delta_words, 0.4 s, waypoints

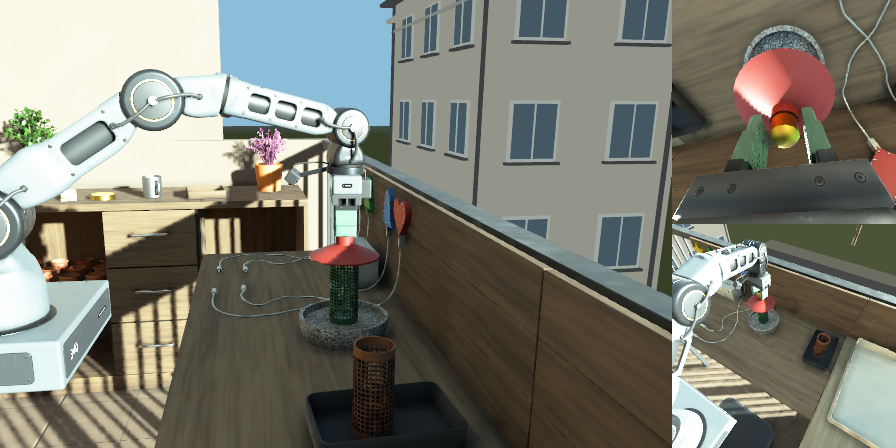R 18 238 1056, -1 100 0, -5 0 100, 40. Camera 456, 0 22 98, 100 -1 0

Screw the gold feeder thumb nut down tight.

R right 0 tipaway 0 close 38
